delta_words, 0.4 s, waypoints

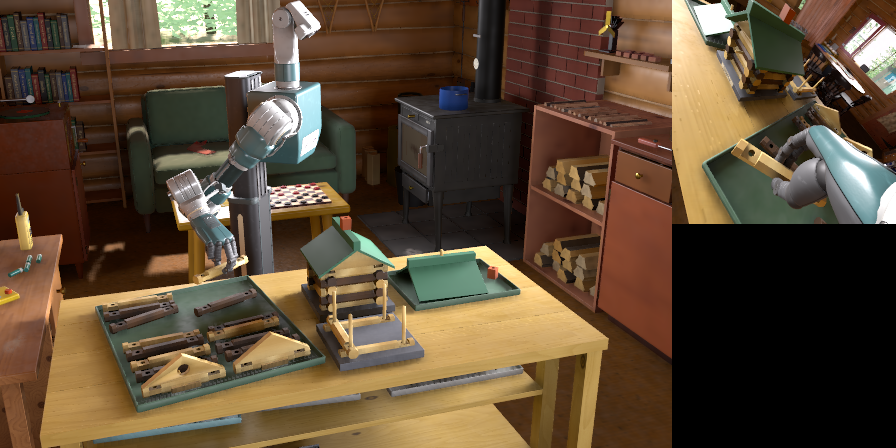R -300 726 1720, 1 100 1, 76 -1 -66, 17, tips 15 31 124, 24 62 125, 6 63 125, -10 42 56, -22 42 51. Base. Camera 810, -1 34 94, 100 2 0

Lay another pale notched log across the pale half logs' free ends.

R right 61 up 28 near 138 ccw 15 close 15t502516495i499492497m500493497r499500501l501500500 B500500500
